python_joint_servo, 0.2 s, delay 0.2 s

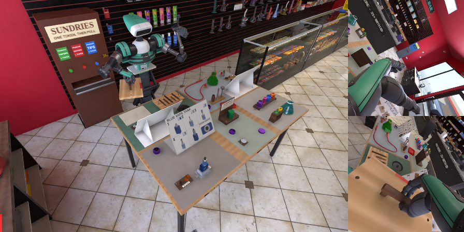R joints 57 60 -19 85 97 -102 -46, 472 -367 386, 0 0 -100, 42 91 0, 15, tips 16 31 125, 24 60 126, 6 61 125, -10 43 56, -22 42 51. L joints 58 29 3 132 44 -88 120, 450 181 687, 56 -82 14, -83 -53 18, 96, tips 15 12 123, 21 -106 124, 4 -106 125, -13 -107 122, -28 -104 102. Torso joints 332. Base. Camera 1745 -864 1136, -61 45 -65, 61 80 -2
right.servo_j([0.998, 1.048, -0.329, 1.475, 1.694, -1.787, -0.803])
right.gripper.move(0.015)
right.move_thumb(0.016, 0.031, 0.125)
right.move_index(0.024, 0.060, 0.126)
right.move_middle(0.006, 0.061, 0.125)
right.move_ring(-0.010, 0.043, 0.056)
right.move_little(-0.022, 0.042, 0.051)
left.servo_j([1.006, 0.510, 0.049, 2.304, 0.767, -1.534, 2.103])
left.gripper.move(0.096)
left.move_thumb(0.015, 0.012, 0.123)
left.move_index(0.021, -0.106, 0.124)
left.move_middle(0.004, -0.106, 0.125)
left.move_ring(-0.013, -0.107, 0.122)
left.move_little(-0.028, -0.104, 0.102)
torso.move(0.332)
base.move(0.000, 0.000, 0.000)

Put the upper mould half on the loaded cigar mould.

right.servo_j([1.001, 1.049, -0.327, 1.472, 1.697, -1.791, -0.804])
right.gripper.move(0.000)
right.move_thumb(0.018, 0.053, 0.117)
right.move_index(0.022, 0.048, 0.121)
right.move_middle(0.005, 0.053, 0.121)
right.move_little(-0.021, 0.041, 0.051)
left.servo_j([1.009, 0.509, 0.045, 2.307, 0.764, -1.537, 2.107])
base.move(-0.001, 0.062, -0.004)
